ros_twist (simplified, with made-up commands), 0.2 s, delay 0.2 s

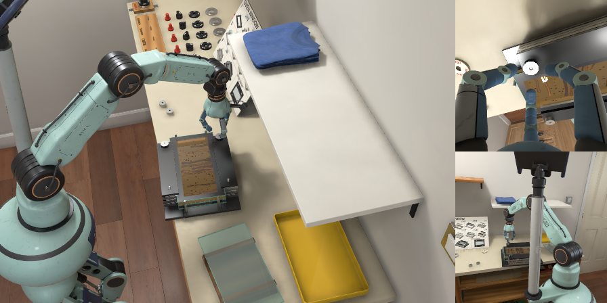R 552 222 128, 0 0 -100, -79 -62 0, 46, tips 0 -31 146, 27 16 147, -27 15 146. Base. Camera 296 -1136 1491, 14 67 -73, 97 -24 -3

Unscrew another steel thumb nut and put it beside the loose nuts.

twist: {linear: {x: 0.003, y: -0.002, z: -0.071}, angular: {x: 0.00, y: 0.00, z: 0.00}}
gripper: {position: 0.046}
thumb: {thumb_x: 0.000, thumb_y: 0.000, thumb_z: 0.000}
index: {index_x: 0.000, index_y: 0.000, index_z: 0.000}
middle: {middle_x: 0.000, middle_y: 0.000, middle_z: 0.000}
cmd_vel: {linear: {x: 0.000, y: 0.000}, angular: {z: 0.00}}
